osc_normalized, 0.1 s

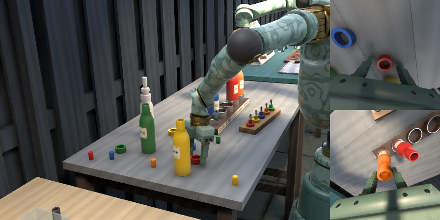R 526 -50 226, 13 2 -99, -5 100 1, 41. L 256 524 20, 4 12 -99, -98 21 -1, 68. Base. Camera -559 1363 593, 71 -62 -32, -67 -74 -5

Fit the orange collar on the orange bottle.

[0.000, 0.000, -0.039, 0.000, 0.000, 0.000, 0.44, 0.000, 0.000, 0.000, 0.000, 0.000, 0.000, -0.23, 0.000, 0.000, 0.000]
